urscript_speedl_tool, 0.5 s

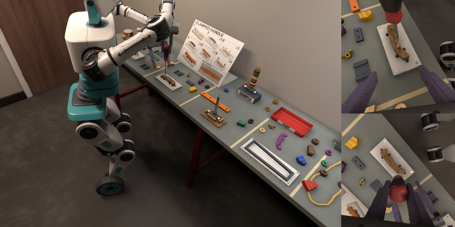R 6 679 1233, 0 100 0, -98 0 17, 33. L -19 818 1301, 26 82 -52, -89 0 -45, 90. Base. Camera 889, 3 70 72, 100 -5 0

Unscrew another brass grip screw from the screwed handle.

speedl(in_tool([0.002, -0.006, 0.000, -0.01, 0.00, 2.08]), a=5) # right
rq_move(255) # right
speedl(in_tool([0.000, 0.000, 0.000, 0.00, 0.00, 0.00]), a=5) # left
rq_move(75) # left
set_base([0.000, 0.000, 0.000])
